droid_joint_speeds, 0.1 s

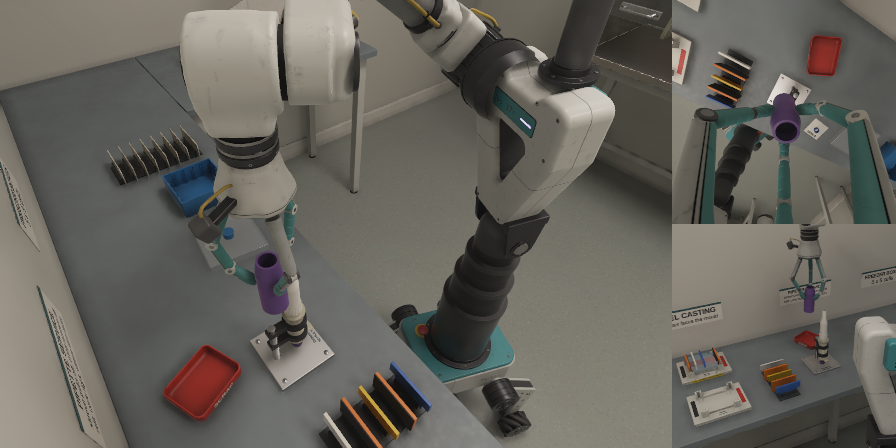R joints 133 -2 -104 83 130 -82 148, 520 167 290, 0 -1 -100, 33 -94 1, 31, tips 0 -20 198, 19 13 199, -20 12 199. Torso joints 293. Camera 529 512 732, -19 -68 -71, -96 26 1

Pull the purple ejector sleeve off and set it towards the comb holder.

[-0.29, -0.40, -0.29, -0.37, -0.09, 0.28, 0.24, 0.81, 0.000, 0.017, -0.013, -0.023, -0.013, -0.020, 0.022, -0.004, -0.020, 0.009]
